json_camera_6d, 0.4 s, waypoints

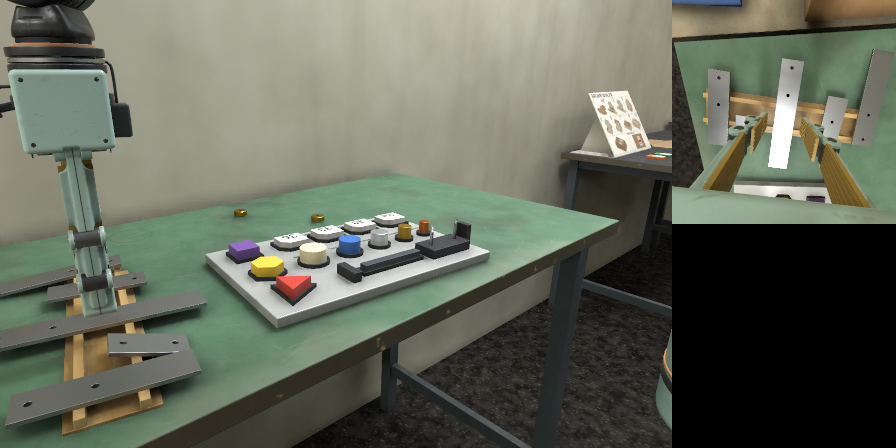R -286 69 559, 0 95 31, -47 -27 84, 66. Base. Camera 1153, 0 -95 -31
{"arm": {"position": [-0.286, 0.069, 0.559], "rotation": [-0.882, 0.146, -0.447, -0.471, -0.269, 0.840], "gripper": 0.066}, "base": [0.000, 0.000, 0.000]}

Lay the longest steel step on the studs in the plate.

{"arm": {"position": [-0.286, 0.093, 0.568], "rotation": [-0.882, 0.147, -0.447, -0.471, -0.269, 0.840], "gripper": 0.058}, "base": [0.000, 0.000, 0.000]}
